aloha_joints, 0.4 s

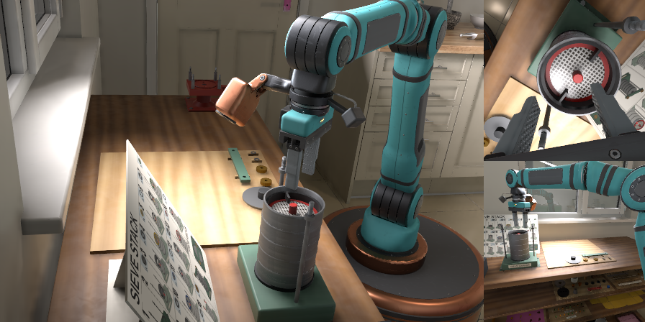R joints -34 15 74 0 90 87, 683 420 245, 0 0 -100, 80 60 0, 58. Camera 1098 1099 647, -37 -82 -44, -93 37 7
[-0.593, 0.264, 1.297, 0.004, 1.577, 1.516, 0.52]

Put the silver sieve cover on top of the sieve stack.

[-0.553, 0.083, 1.574, 0.004, 1.485, 1.490, 0.45]
